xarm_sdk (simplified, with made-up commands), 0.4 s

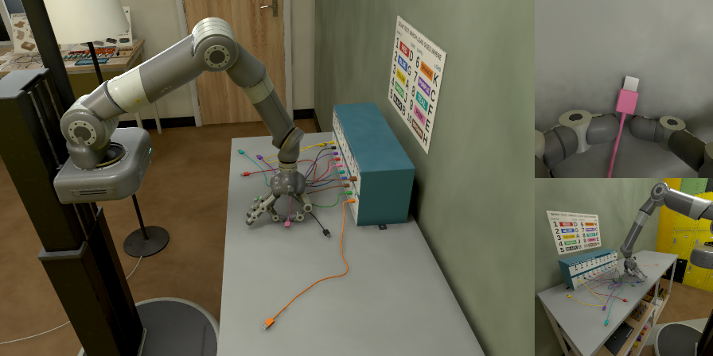R 569 56 4, -5 -25 -97, -100 3 4, 8, tips 0 -16 157, 30 125 157, 0 15 160, -30 124 157. Base. Camera 509 -1015 893, 0 83 -55, 100 -4 -5
arm.set_servo_cartesian([569.3, 56.5, 4.4, 177.4, -14.6, -91.1])
arm.set_gripper_position(43)
arm.move_thumb(0.0, -16.3, 157.1)
arm.move_index(30.3, 124.5, 157.0)
arm.move_middle(0.0, 14.7, 160.1)
arm.move_ring(-30.3, 124.3, 156.9)
base.move(0.0, 0.0, 0.0)

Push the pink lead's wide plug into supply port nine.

arm.set_servo_cartesian([569.1, 56.3, 3.5, 177.4, -14.7, -91.1])
arm.set_gripper_position(0)
arm.move_thumb(0.0, -10.4, 158.2)
arm.move_index(30.3, 124.5, 157.3)
arm.move_middle(0.0, 6.3, 160.1)
arm.move_ring(-30.3, 125.0, 156.9)
